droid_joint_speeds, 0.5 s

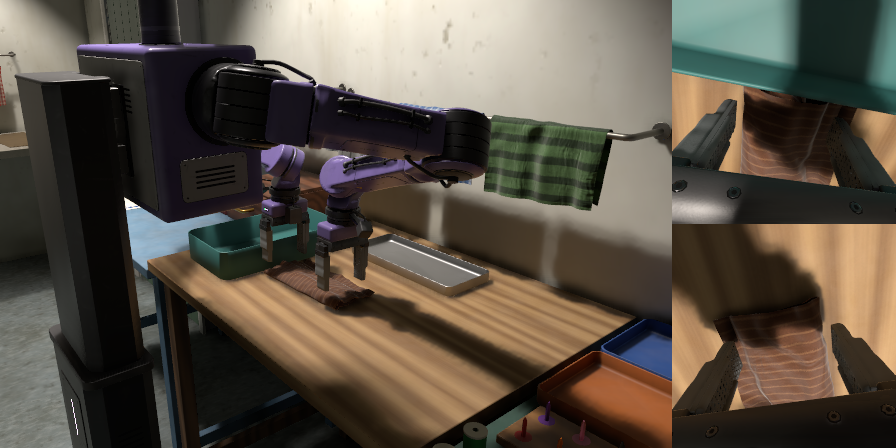R joints 79 37 70 118 -86 -85 21, 349 -84 53, -3 0 -100, -100 1 3, 84. L joints 57 46 91 122 -89 -101 18, 343 116 54, -4 0 -100, 100 -1 -4, 85. Torso joints 823. Base. Camera -330 -939 536, 58 75 -32, 79 -62 -1

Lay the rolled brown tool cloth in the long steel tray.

[-0.08, -0.03, -0.06, -0.03, -0.18, 0.07, 0.04, 0.08, -0.09, 0.00, -0.05, -0.02, -0.21, 0.10, -0.01, 0.07, -0.001, 0.000, 0.000, 0.000]
